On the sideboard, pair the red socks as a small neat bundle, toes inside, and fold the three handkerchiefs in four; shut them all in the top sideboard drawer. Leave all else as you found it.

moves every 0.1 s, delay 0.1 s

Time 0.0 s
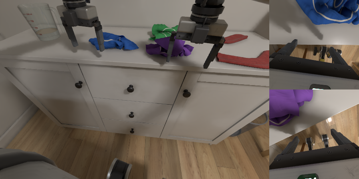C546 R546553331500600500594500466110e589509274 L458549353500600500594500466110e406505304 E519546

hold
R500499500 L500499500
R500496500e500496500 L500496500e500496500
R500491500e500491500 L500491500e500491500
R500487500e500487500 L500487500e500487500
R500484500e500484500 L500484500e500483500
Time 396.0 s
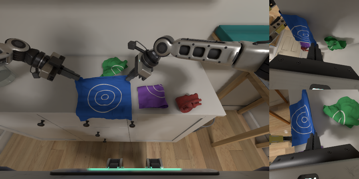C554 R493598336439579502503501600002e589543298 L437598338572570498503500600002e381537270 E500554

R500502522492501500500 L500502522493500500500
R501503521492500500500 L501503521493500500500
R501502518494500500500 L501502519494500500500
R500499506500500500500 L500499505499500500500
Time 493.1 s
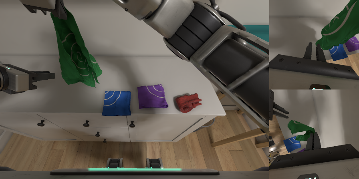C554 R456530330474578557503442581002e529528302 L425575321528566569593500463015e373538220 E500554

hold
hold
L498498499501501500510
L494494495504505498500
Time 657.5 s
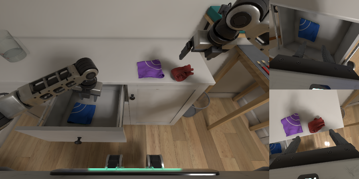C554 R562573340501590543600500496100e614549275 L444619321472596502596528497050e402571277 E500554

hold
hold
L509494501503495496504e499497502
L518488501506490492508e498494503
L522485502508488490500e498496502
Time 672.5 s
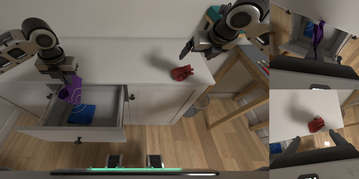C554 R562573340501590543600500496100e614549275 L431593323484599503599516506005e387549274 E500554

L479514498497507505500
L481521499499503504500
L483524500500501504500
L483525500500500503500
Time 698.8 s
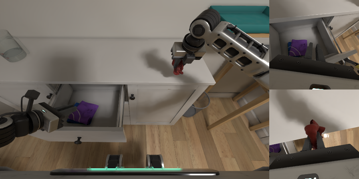C554 R553591347500597524600500497016e602556284 L437608303537567564587500450012e371525235 E500554

B501500515
B500500532
R499500501 L499500499 B500500548
B500500560
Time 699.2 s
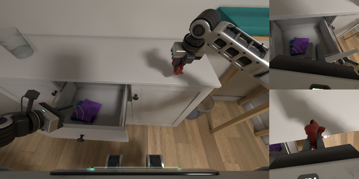C554 R553591347500597524600500497016e603556282 L436608303537567564587500450012e371525238 E500554

R499500501 L499500500 B500500566
R499500500 B500500567
B500500562
B500500552
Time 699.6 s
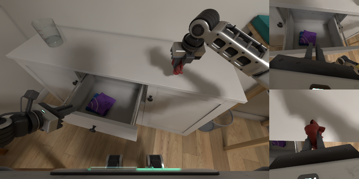C554 R553591348501597524600500497016e603556282 L436608303537567564587500450012e371525238 E500554

B500500537
L501500500 B500500519
R501500499
R502500499 L501500501
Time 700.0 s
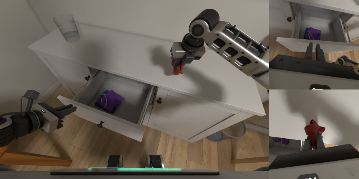C554 R553591347501597524600500497016e602556285 L436608303537567564587500450012e371525235 E500554

hold
L500500500
hold
hold
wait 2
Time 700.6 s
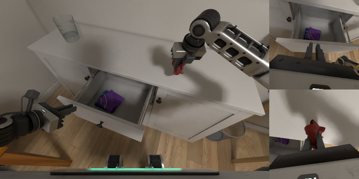C554 R553591347500597524600500497016e602556284 L436608303537567564587500450012e371525235 E500554

R492501497499506502500
R483501495498513505500
R479502494498515505500
R480502494498515505500
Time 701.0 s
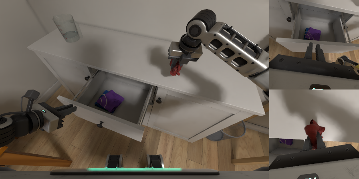C554 R548591346499597523599505485016e600557285 L436608303537567564587500450012e371525235 E500554

R480502494498515506500
R479502495499516506500
R480502494499516505500
R480502494498515505500
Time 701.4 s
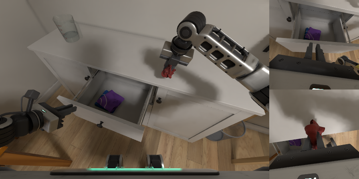C554 R540593344496598521592512462016e595561287 L436608303537567564587500450012e371525235 E500554

R480502494498515506500
R480502494498516506500
R480502494498515505500
R479501494498515505500
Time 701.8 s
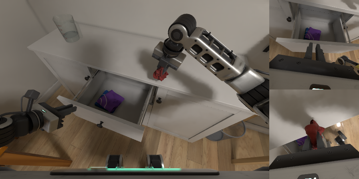C554 R531593341493598519580517442016e589564289 L436608303537567564587500450012e371525235 E500554

R480501494498516506500
R480502494498516506506
R480502494498515505500
R480503495499515505500
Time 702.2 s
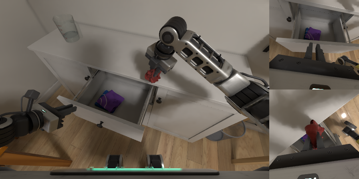C554 R522594339489598519563521425015e583568289 L436608303537567564587500450012e371525235 E500554

R482506496501516504500
R484511498503517502500e490508498
R485513499504517501500
R486513498504516501500
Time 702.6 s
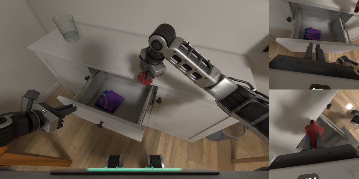C554 R515597337490597524542526413015e577572289 L436608303537567564587500450012e371525235 E500554

R486513498504516501500
R486513499504517501500
R485513499504517501500
R485512498504517501500
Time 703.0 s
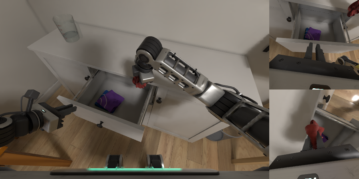C554 R509603337495595531519531407015e571576287 L436608303537567564587500450012e371525235 E500554

R486512498504517501500
R486513498504517501500
R486513499504516501500
R487514499504515501500
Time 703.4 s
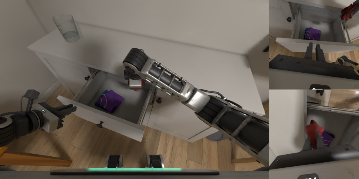C554 R502608336503593537495537407015e563580285 L436608303537567564587500450012e371525235 E500554

R491516500503510500500e489504496
R495519501e497503497
R498520502501500500500e500504495
R499521502e498508490
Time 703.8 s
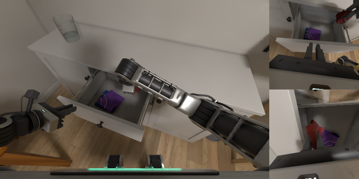C554 R499616336507592539485540410015e558582283 L436608303537567564587500450012e371525235 E500554

R498521502502500500500e495511486
R498521502e492512485
R499521502502500500500e492511485
R499521502e495508489
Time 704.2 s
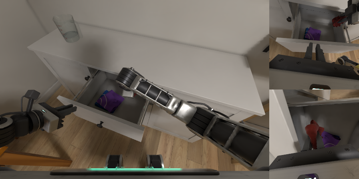C554 R498625337507591541485542410015e556586278 L436608303537567564587500450012e371525235 E500554

R498520502502500500500
R498519502
R499512501
R500504500
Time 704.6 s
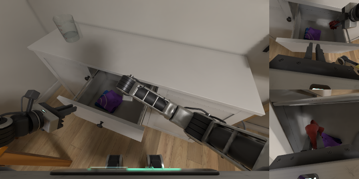C554 R498634338507590543485544411015e554589274 L436608303537567564587500450012e371525235 E500554

hold
hold
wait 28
R500507502501501500500e496503495
R500515503e493506491
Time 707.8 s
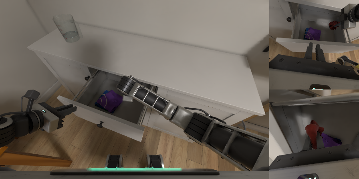C554 R498634338507590543485544411015e554589274 L436608303537567564587500450012e371525235 E500554

R500518503e493505492
R500517502501500500500
R500517503502501500500
R500518503
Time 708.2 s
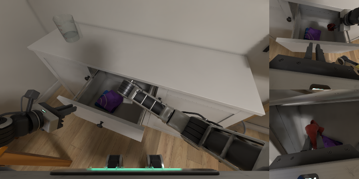C554 R498641339508589544484545412015e551591271 L436608303537567564587500450012e371525235 E500554

R500517503501501500500
R500517502501500500500
R501515503502500500500
R502514505e493502494
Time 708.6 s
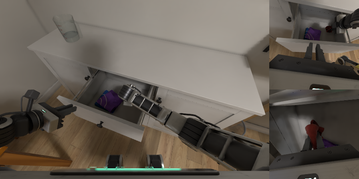C554 R498649341508588546484547413015e549591271 L436608303537567564587500450012e371525235 E500554

R502513505502500500500
R502513505
R502514505502500499500
R502513505
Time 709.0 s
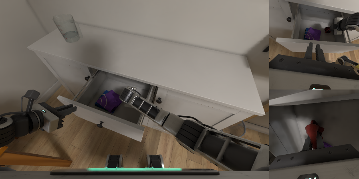C554 R499655343509587548484549414015e547592269 L436608303537567564587500450012e371525236 E500554

R501507503501501500500
hold
R500500500
hold
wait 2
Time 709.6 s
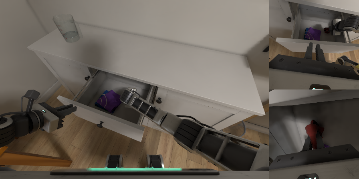C554 R499658344510587549484550415015e545591270 L436608303537567564587500450012e371525235 E500554

hold
hold
R500500499
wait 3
R500502499
R499504497
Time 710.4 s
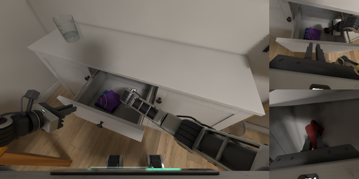C554 R499658344510587549484550415015e545591269 L436608303537567564587500450012e371525235 E500554

R499506496499500500500
R499506496
R499505496499500501500
R499505496
